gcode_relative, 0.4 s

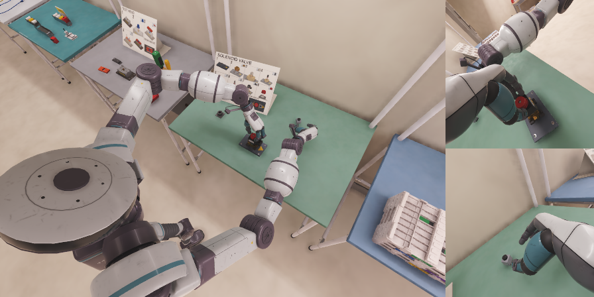R 976 142 927, 40 71 -58, 87 -48 0, 28, tips 21 25 153, 22 91 155, 9 54 93. L 685 228 972, -1 1 -100, -27 96 1, 35, tips 21 -30 153, 34 -86 155, 9 -86 155. Base. Camera 298 -295 1996, 17 46 -87, 87 -49 -9

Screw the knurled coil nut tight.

T2 G91 G1 X-0.4 Y-0.5 Z-0.5 A0.3 B0.1 C25.3 S35.2
